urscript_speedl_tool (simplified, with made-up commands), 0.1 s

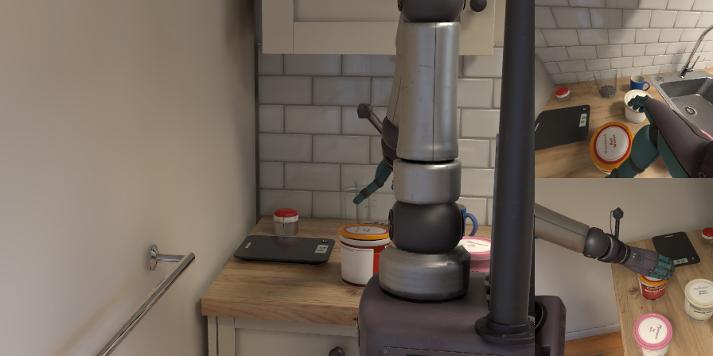R 222 449 1731, -43 83 35, 66 3 75, 96, tips 15 -24 116, 21 119 116, 4 120 117, -13 122 112, -28 115 94. Camera 642, 0 23 97, 100 1 0

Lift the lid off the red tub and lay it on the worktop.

speedl(in_tool([-0.009, 0.002, 0.034, -0.06, -0.01, -0.02]), a=5)
rq_move(0)
set_thumb([0.000, 0.000, 0.000])
set_index([0.000, 0.000, 0.000])
set_middle([0.000, 0.000, 0.000])
set_ring([0.000, 0.000, 0.000])
set_little([0.000, 0.000, 0.000])
